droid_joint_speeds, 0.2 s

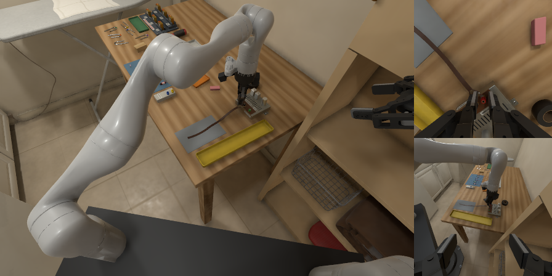R joints 21 -24 37 117 -36 64 81, 369 -267 362, 50 60 -62, 79 -61 5, 85. L joints 31 63 1 33 0 84 56, 647 -24 58, 0 0 -100, 100 5 0, 19. Camera 14 12 674, 56 9 -83, 16 -99 0

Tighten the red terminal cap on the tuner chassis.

[0.00, 0.00, 0.00, 0.00, 0.00, 0.00, 0.00, 0.00, 0.00, 0.00, 0.00, 0.00, 0.00, 0.00, 0.00, 1.00]
